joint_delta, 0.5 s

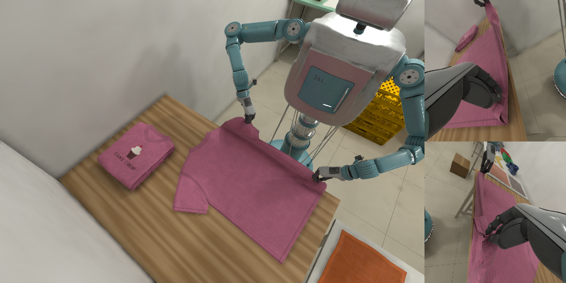R joints 39 73 -57 123 77 -45 -16, 365 -244 965, -1 0 -100, 53 85 0, 0, tips 13 44 123, 27 51 124, 4 55 125. L joints 20 47 -37 104 70 -59 -41, 391 206 875, -1 0 -100, -36 93 1, 0, tips 15 -44 122, 21 -57 125, 4 -56 124. Torso joints 400. Base. Camera 1064 71 1864, -44 -35 -83, -62 79 0

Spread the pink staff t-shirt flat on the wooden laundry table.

R587395492351551434428500t505523489i492486492m501491496 L548467493435513480470500t504480490i499517493m500507497 B500500500
